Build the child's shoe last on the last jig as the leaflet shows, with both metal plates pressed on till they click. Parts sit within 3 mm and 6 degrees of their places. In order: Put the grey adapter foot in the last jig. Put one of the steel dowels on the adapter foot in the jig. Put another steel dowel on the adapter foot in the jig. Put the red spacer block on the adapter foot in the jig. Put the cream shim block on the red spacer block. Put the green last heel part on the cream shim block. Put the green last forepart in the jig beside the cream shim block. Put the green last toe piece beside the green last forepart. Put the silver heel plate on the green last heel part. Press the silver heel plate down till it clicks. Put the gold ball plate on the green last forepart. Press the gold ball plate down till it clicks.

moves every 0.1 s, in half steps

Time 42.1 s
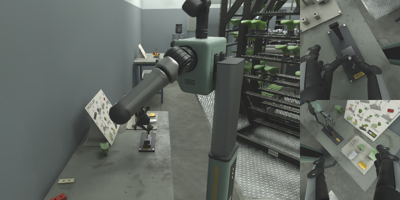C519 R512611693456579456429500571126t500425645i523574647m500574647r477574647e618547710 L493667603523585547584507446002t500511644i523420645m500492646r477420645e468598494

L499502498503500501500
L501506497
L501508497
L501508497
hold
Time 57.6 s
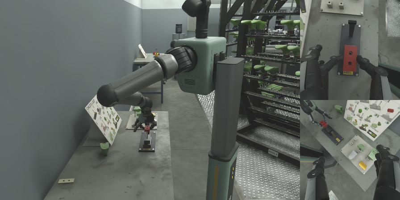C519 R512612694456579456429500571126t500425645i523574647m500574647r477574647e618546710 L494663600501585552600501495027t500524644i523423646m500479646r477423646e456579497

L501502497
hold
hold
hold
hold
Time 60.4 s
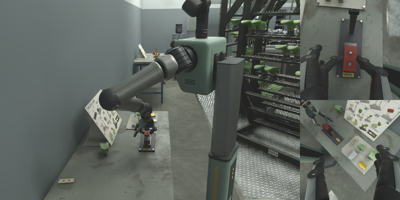C519 R512611694456579456429500571126t500425645i523574647m500574647r477574647e618546710 L493671599501585552600501495027t500524644i523423646m500479646r477423646e458583497

L502508499
L501508497
L501508497
L501510497
L501510497
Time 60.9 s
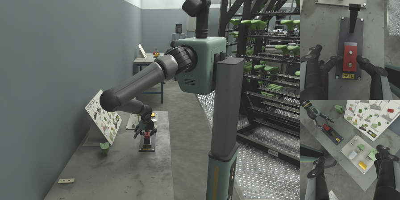C519 R512611694456579456429500571126t500425645i523574647m500574647r477574647e618546710 L493674599501585552600501495027t500524644i523423646m500479646r477423646e458584497

L501508497
L501508497
L501508497e499502506
Le498500504
hold
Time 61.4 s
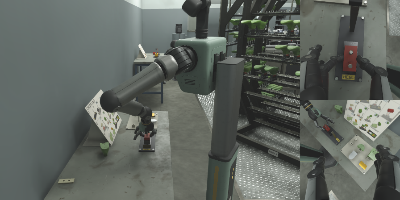C519 R512612694456579456429500571126t500425645i523574647m500574647r477574647e618547710 L493677599501585552600501495027t500524644i523423646m500479646r477423646e459585497

L502500496
hold
Lt500490497i500499499r500499499
Lt500499501i500495497m500507499r500495497
Lt500518506i500487493m500489504r500488493
Lt500536505i500483490m500466505r500486492
Lt500544501i500482489m500451501r500482489
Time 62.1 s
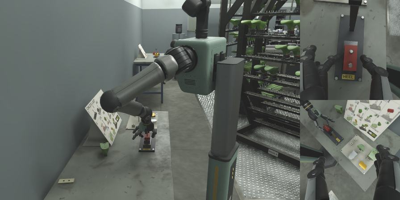C519 R512611694456579456429500571126t500425645i523574647m500574647r477574647e618547710 L493677599501585552600501495050t500537649i523413640m500469650r477414641e459585497

Lt500537497i500487491m500458497r500484489
Lt500524495i500491493m500475495
Lt500513496i500495495
Lr500498498
L502496499t500502498m500500499
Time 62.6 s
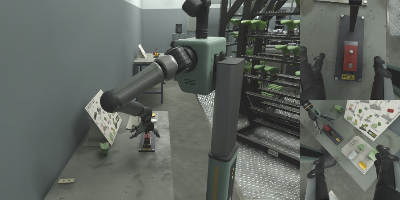C519 R512611694456579456429500571126t500425645i523574647m500574647r477574647e618547710 L493677599501585552600501495126t500574646i523399630m500427647r477398630e459585497

L501484497t500497499m500504500
L497470495500502500500t500493499i500499500m500508500
L482464483496512500500t500490499m500510499
L462466467491524501500t500490499m500511499e482446488
L434476445487534501500t500491500m500510500e485434474
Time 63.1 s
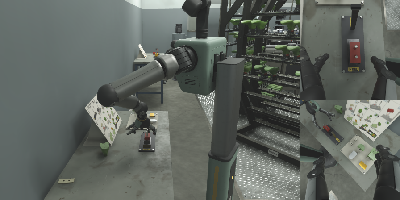C519 R512611694456579456429500571126t500425645i523574647m500574647r477574647e618547710 L488669594507588548598502482105t500563645i523397629m500440646r477400631e456578494

L411488424485540503500t500493500m500510500e497438462
L399494413486540504500t500494500m500511500e503444460
L397498411486538504500t500494500m500512500
L400500412486538504500t500493499m500512496
L400502412487538506500t500492500m500512492
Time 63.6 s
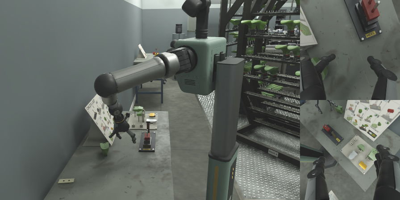C519 R512611693456579457429500571126t500425645i523574647m500574647r477574647e618547710 L460668570518593531585501447079t500554645i523397629m500457645r477400631e457564484

L401504414487536509500t500492500m500511488
L400506415488534510500t500491498m500510487e493480507
L401508414489536509500t500491495m500509491e488484515
L404510414489536509500t500491492m500503496e489488516
L404512414490536511500t500491489m500503499
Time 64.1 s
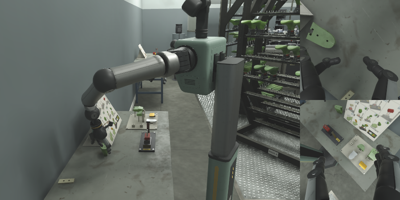C519 R512611693456579457429500571126t500425645i523574647m500574647r477574647e618546710 L432671547517597516562502422053t500541640i523397629m500470631r477400631e456559484

L401512414492536513500t500490488m500501500
L404514414492536513500t500491491
L404518414493538514500t500495500i500501501m500508497r500499499
L406522413493538514500t500505504i500501500m500501500r500498498e483506537
L412526419493538514500t500502499m500499500e484512541
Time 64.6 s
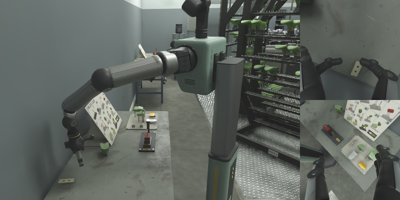C519 R512611693456579457429500571126t500425645i523574647m500574647r477574647e618546710 L405676523509599505532501405042t500534633i523399631m500475630r477401632e453560491

L424530435495536515500t500498497i500499499r500497497e487518539
L445534448497530514500t500498498m500501500
L466530465498522511500t500493498i500499499m500511496r500499499
L484526482498516508500t500501499i500497497m500499500r500497497
L496516493t500502500m500498501
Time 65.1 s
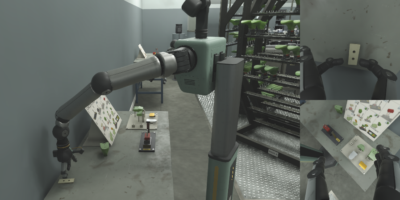C519 R511611693456579457429500571126t500425645i523574647m500574647r477574647e619547710 L393685513501600501509501400036t500531629i523401632m500477629r477402633e451565498

Lt500500499m500494502
Lt500499500i500497497m500497501
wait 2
Li500497498
hold
Li500496496
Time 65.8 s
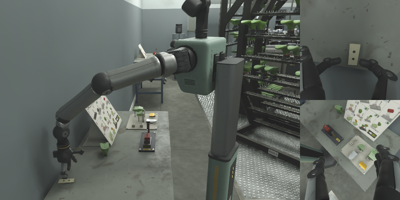C519 R512611693456579457429500571126t500425645i523574647m500574647r477574647e619547710 L393685513500600501509501400041t500531629i523400632m500472631r477401633e451565498

hold
hold
L498506489
L491516479500502500500
L492530484
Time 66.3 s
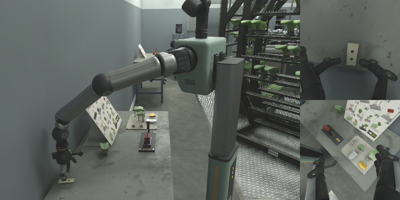C519 R512611693456579457429500571126t500425645i523574647m500574647r477574647e619547710 L393686511500600501510501400041t500531629i523398629m500472631r477401633e451568500

L497540495
L502532499
L503518501
L503506501
hold
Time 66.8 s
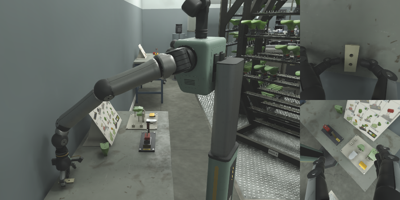C519 R511611693456579457429500571126t500425645i523574647m500574647r477574647e619547710 L391694510501600501509501400041t500531629i523398629m500472631r477401633e452574505

L503498498
hold
hold
L502502499
L503504501
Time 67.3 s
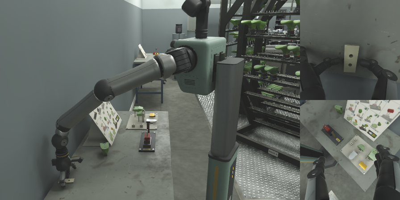C519 R511611693456579457429500571126t500425645i523574647m500574647r477574647e619547710 L391695510500600501509501400041t500531629i523398629m500472631r477401633e452575505

L503504501
L502504499r500497498
L502498499r500497497
Lr500497497
Lr500497497
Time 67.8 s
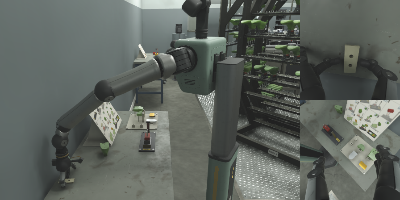C519 R512611693456579456429500571126t500425645i523574647m500574647r477574647e619547710 L391695510500600501509501400041t500530629i523398629m500472630r477399630e452575505

Lr500498498
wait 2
Lt500498500
L504500500t500495500m500504500
L504502500t500494500m500505500
L503504498
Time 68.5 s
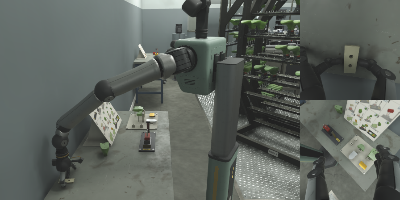C519 R512611693456579457429500571126t500425645i523574647m500574647r477574647e619547710 L391695510500600501509501400035t500527629i523398629m500474630r477397629e452575505

L502506499m500505500
L503504501t500498500m500505500
L503504501500500500500
Lt500502500m500500501
L504506500t500501500i500501501m500502500r500502502
Lt500498499i500504504m500505498r500505504
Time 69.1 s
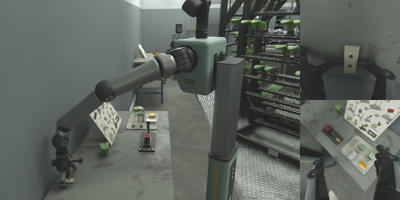C519 R512611693456579456429500571126t500425645i523574647m500574647r477574647e618547710 L391696510500600501509501400028t500525628i523398629m500479630r477397629e452576506

Lt500496499i500506505m500506498r500506505
Li500506505r500506505
Lt500495499i500506505m500507498r500506505
Li500506505r500506505
Li500506505r500506505
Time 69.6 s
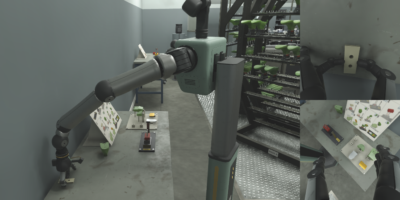C519 R512611693456579456429500571126t500425645i523574647m500574647r477574647e618547710 L391696510500600502509502400026t500525628i523401632m500481630r477401632e452576506

L502498499500500500500i500506505m500507498r500506505
L503492498
L507486496497502499500t500494499i500506505m500508497r500506505
L512468504497508499500i500508505r500507505
L521452517497518499500i500506504r500507505
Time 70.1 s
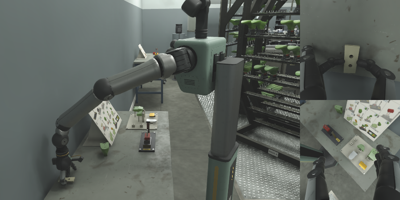C519 R511611693456579456429500571126t500425645i523574647m500574647r477574647e619547710 L392692511500600502506502400026t500524629i523408638m500481630r477407637e452572502

L537442535498526501500
L556440554500534500500i500506503r500504502
L570444571502538499500i500505503r500501501
L580452584501542497500e504460481
L586458589499542498500i500505502r500502501e498466497
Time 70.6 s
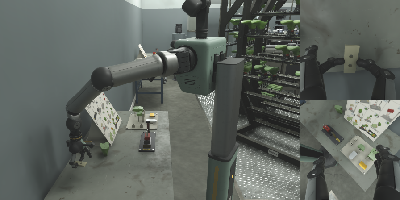C519 R512611693456579457429500571126t500425645i523574647m500574647r477574647e619547710 L408678527500600501474501404026t500524629i523415642m500481630r477412641e453557490

L590464592499542498500i500503502r500501500e498484501
L589468590501540497500e495498510
L590472592502540499500i500503501r500502501
L590474592502542499500i500501500r500504502
L593476592501542497500
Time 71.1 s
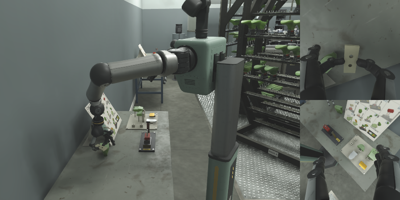C519 R512611693456579456429500571126t500425645i523574647m500574647r477574647e618547710 L432669552500600501438501421026t500524629i523421645m500481630r477415642e452555493

L591478593502540499500i500502500r500504502e477498567
L591482593500540500500e476498580
L590484592500542500500r500503501e478502591
L590486592501542497500e482504597
L590486592501542497500e487504606
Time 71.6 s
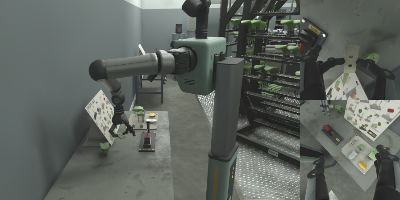C519 R512612694456579456429500571126t500425645i523574647m500574647r477574647e618547710 L457664578501600500412501452026t500524629i523423645m500481630r477421644e446554515

L589488590502542499500r500502501e496504615
L591492589502544499500e503504619
L590494587502546499500
L577498574502544499500
L557504556500538500500
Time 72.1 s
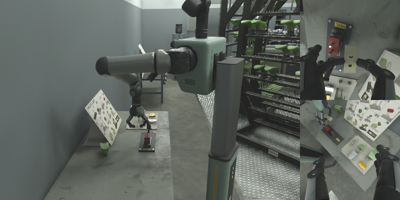C519 R512612694456579456429500571126t500425645i523574647m500574647r477574647e619547710 L479663600501600500401501488026t500524629i523423645m500481630r477422645e447556545

L535510532500526500500
L514516510502512499500
L502512499502504499500
L500506496
L501500497
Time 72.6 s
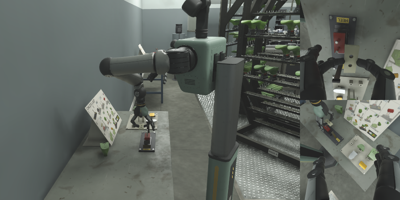C519 R512611693456579456429500571126t500425645i523574647m500574647r477574647e618546710 L485666606501600500400501505026t500524629i523423645m500481630r477422645e449558552

L502498499501500502500
hold
hold
L510498489
L525498479501502502500
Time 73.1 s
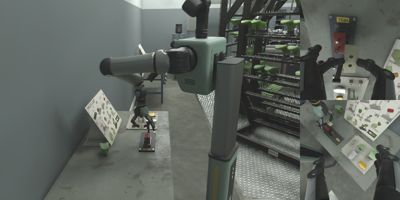C519 R512612694456579456429500571126t500425645i523574647m500574647r477574647e619547710 L486666606501600500400501505026t500524629i523423645m500481630r477422645e449559552

L538498473500502504500
L543500470500504507500
L534506476500504507500e509508521
L519512485500502504500e508508516
L506510494499500503500e503506508
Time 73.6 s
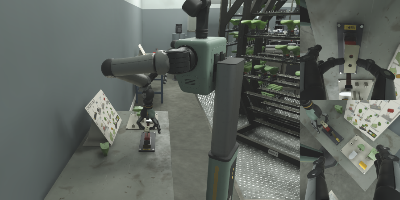C519 R512611694456579456429500571126t500425645i523574647m500574647r477574647e619547710 L494667600496600500400496507026t500524629i523423645m500481630r477422645e451561556

Le500500504
hold
hold
L502498496
hold
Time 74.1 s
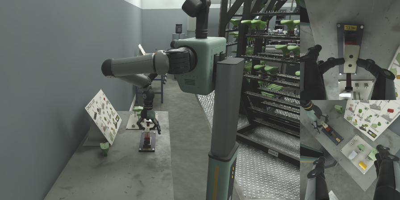C519 R512611694456579456429500571126t500425645i523574647m500574647r477574647e618547710 L494668600495600500400495507026t500524629i523423645m500481630r477422645e451561556

L501500497501500502500
L501502497502500503500
hold
L502504496501500502500
L502506496
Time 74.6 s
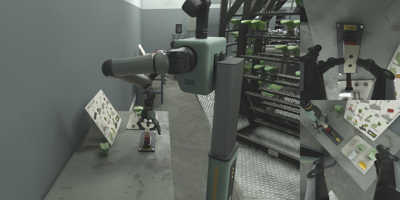C519 R512612694456579456429500571126t500425645i523574647m500574647r477574647e618547710 L494669600493600501400493507026t500524629i523423645m500481630r477422645e451561557

L501506497
L501506497
L501508497500498500500
L501508497
L501508497
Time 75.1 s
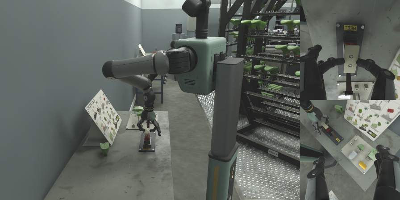C519 R512612694456579456429500571126t500425645i523574647m500574647r477574647e618547710 L494671600493600501400493506026t500524629i523423645m500481630r477422645e451563557

L501510497500498500500
L501510497
L501508497500498500500
L501510497
L501510497
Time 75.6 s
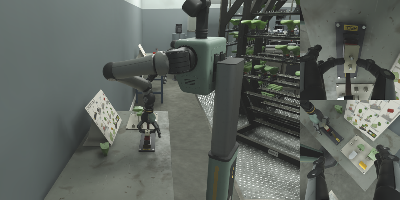C519 R512612694456579456429500571126t500425645i523574647m500574647r477574647e618547710 L494674600493600500400493505026t500524629i523423645m500481630r477422645e452565557

L501510497
L501508497
L501508497
L501508497
hold
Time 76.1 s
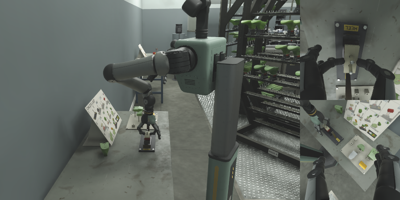C519 R512612694456579456429500571126t500425645i523574647m500574647r477574647e618547710 L494677600493600500400493505026t500524629i523423645m500481630r477422645e452567557

hold
L501500497t500494497m500507498
hold
L500500496
L500502496
L500502496
L501498497
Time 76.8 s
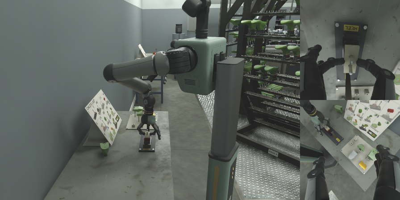C519 R512611694456579456429500571126t500425645i523574647m500574647r477574647e618547710 L494677600494600501400494505026t500524629i523423645m500481630r477422645e452567557

hold
hold
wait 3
Lt500495498m500507498
Lt500499504i500495498m500500506r500495498
Lt500520516i500489495m500480516r500486493
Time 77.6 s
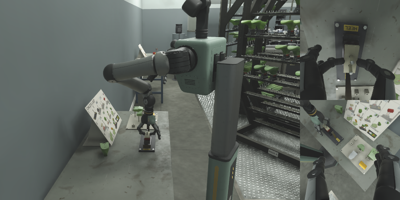C519 R512611694456579456429500571126t500425645i523574647m500574647r477574647e618547710 L494677600494600500400493505026t500524630i523422644m500481631r477422645e452567557

L500500496t500541518i500482490m500462518r500482489
Lt500546512m500449515r500484489
Lt500533503i500486490m500450511
Lt500517498i500490492r500493494
Lt500509497m500488497r500494495
